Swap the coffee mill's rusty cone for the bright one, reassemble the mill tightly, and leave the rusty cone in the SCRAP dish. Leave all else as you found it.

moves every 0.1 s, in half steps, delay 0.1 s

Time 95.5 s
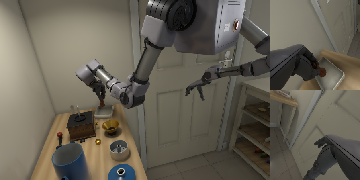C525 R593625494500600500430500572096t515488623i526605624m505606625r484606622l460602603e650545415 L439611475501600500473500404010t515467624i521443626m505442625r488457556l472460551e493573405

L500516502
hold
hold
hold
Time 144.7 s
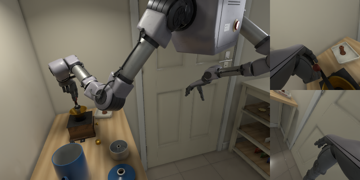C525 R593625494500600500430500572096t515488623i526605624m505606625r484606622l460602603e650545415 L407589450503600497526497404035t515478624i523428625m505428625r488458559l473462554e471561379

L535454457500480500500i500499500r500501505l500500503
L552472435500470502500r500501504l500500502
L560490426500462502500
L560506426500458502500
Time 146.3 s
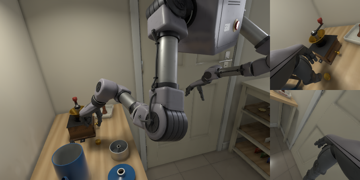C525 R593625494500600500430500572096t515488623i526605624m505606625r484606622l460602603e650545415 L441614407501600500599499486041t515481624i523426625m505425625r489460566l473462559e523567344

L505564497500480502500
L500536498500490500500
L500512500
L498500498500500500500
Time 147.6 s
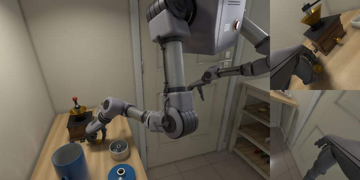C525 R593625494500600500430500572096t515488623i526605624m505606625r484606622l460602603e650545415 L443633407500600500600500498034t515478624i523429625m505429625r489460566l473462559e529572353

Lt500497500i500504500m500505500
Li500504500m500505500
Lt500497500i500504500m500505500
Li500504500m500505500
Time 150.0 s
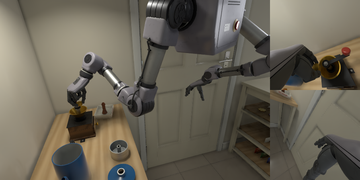C525 R593625495500600500430500572096t515488623i526605624m505606625r484606622l460602603e650545415 L419586428500600501582500558019t515473624i522438625m505439625r488457556l472460551e497575398

L479502519
L493502507500498500500
hold
hold
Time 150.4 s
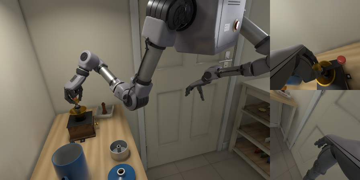C525 R593625494500600500430500572096t515488623i526605624m505606625r484606622l460602603e650545415 L416587431500600500580500561019t515473624i522438625m505439625r488457556l472460551e495574402

L498510500498500500500
L496520499
L498524500
L500520500
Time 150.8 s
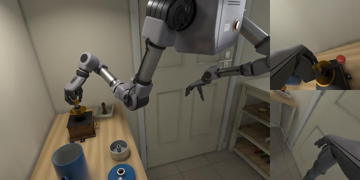C525 R593625494500600500430500572096t515488623i526605624m505606625r484606622l460602603e650545415 L415590431500600499580500561019t515473624i522438625m505439625r488457556l472460551e495574401

L500512500
hold
hold
hold
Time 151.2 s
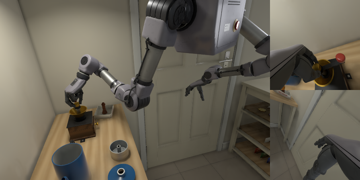C525 R593625494500600500430500572096t515488623i526605624m505606625r484606622l460602603e650545415 L415591431500600499580500560019t515473624i522438625m505439625r488457556l472460551e496575401

L500500502500546500500
L500500502500592500500
L502500500502616500500
L502500500502618498500
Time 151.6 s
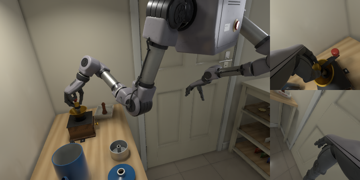C525 R593625494500600500430500572096t515488623i526605624m505606625r484606622l460602603e650545415 L415591431500600499599500514019t516473624i522438625m505439625r488457556l472460551e497576386

L502500500500618498500
L502500500500618500500
L502500500502618498500
L502500498503616496500
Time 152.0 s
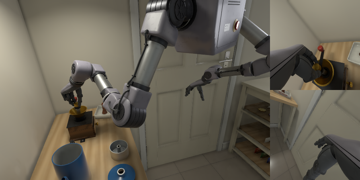C525 R593625494500600500430500572096t515488623i526605624m505606625r484606622l460602603e650545416 L416591431499600499577500436019t516473624i522438625m505439625r488457556l472460551e486562355

L502500498501616496500
L502500498500614498500
L501500496500616498500
L501500496500618498500
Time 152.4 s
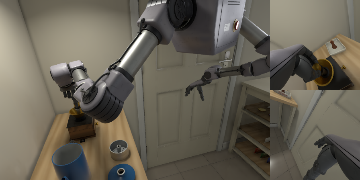C525 R593625494500600500430500572096t515488623i526605624m505606625r484606622l460602603e650545415 L416591431499600499506499400019t516472624i522438625m505439625r488457556l472460551e471547348

L501500496500618498500t501475491m500514493
L501498496501612496500t500480494i499509497m500511495
L500498498498574498500t500493498i500503499m500504498
L498498498498530498500t501500500i500499500m500499500
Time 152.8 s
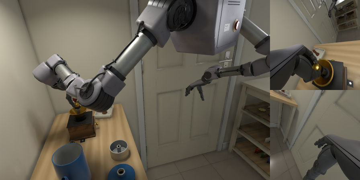C525 R593625495500600500430500572096t515488623i526605624m505606625r484606622l460602603e650545415 L416591431500600501439500421020t516473624i522437625m505439625r488457556l472460551e464552368

Lt500501500
L498500498498500500500
L500500498t500501500i500500499m500500499
Lt500503500i500498500m500498500
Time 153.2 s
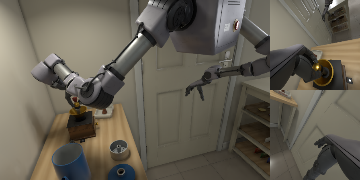C525 R593625494500600500430500572096t515488623i526605624m505606625r484606622l460602603e650545415 L416591431500600500437500423024t516475624i522435625m505437625r488457556l472460551e464552369

Lt499506500i501494500m500492500r500501503l500501502
Lt499504500i501494500m500491500r500501505l500501504
Lt499501500i500496500m500494500r500501505l500501505
L500500500500494500500t499498500m500499500r500501506l500501505
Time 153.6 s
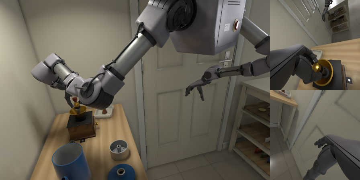C525 R593625494500600500430500572096t515488623i526605624m505606625r484606622l460602603e650545415 L416591431500600500437500422036t515479624i523429625m505428625r488458560l473461555e464552369

L500500500500460500500r500501505l500501504
L500500500500422500500t500499500r500501504l500501503
L500502498500402500500
L500500500502396500500
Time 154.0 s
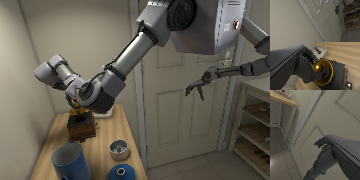C525 R593625494500600500430500572096t515488623i526605624m505606625r484606622l460602603e650545415 L416591430500600499476499403034t515477624i523429625m505429625r489460565l473463559e468549355

L502500502502396502500
L502500502502400502500
L502500502502396502500
L502500502502396502500
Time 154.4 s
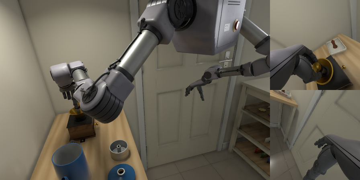C525 R593625494500600500430500572096t515488623i526605624m505606625r484606622l460602603e650545415 L416592430501600499547499412034t515477624i523429625m505429625r489460566l473463559e477551346

L502498502502398502500
L500498502502396502500
L500500502500396502500
L502500500498396502500
